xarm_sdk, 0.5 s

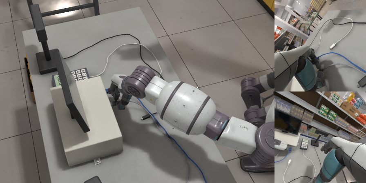R 680 126 368, 0 0 -100, 100 0 0, 119, tips 21 -14 152, 30 130 154, 6 130 155. L 792 393 53, 31 14 -94, -46 89 -1, 3, tips 26 -41 134, 27 -72 135, 9 -56 79. Camera 625 1269 1152, 6 -65 -76, -100 -8 -1
right.set_servo_cartesian([680.3, 125.8, 368.3, 180.0, 0.0, 90.0])
right.set_gripper_position(850)
right.move_thumb(21.3, -13.5, 151.9)
right.move_index(30.0, 129.5, 153.6)
right.move_middle(5.7, 130.2, 154.5)
left.set_servo_cartesian([791.9, 393.0, 53.0, -179.1, 20.0, -152.6])
left.set_gripper_position(21)
left.move_thumb(25.5, -40.6, 133.5)
left.move_index(26.9, -72.1, 135.4)
left.move_middle(8.9, -55.6, 78.7)

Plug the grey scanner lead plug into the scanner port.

right.set_servo_cartesian([682.0, 126.6, 367.3, 180.0, 0.0, 90.0])
left.set_servo_cartesian([803.1, 399.4, 51.4, -179.1, 20.0, -152.5])
left.set_gripper_position(0)
left.move_thumb(25.8, -58.6, 124.8)
left.move_index(29.9, -56.3, 127.1)
left.move_middle(8.9, -55.1, 78.4)
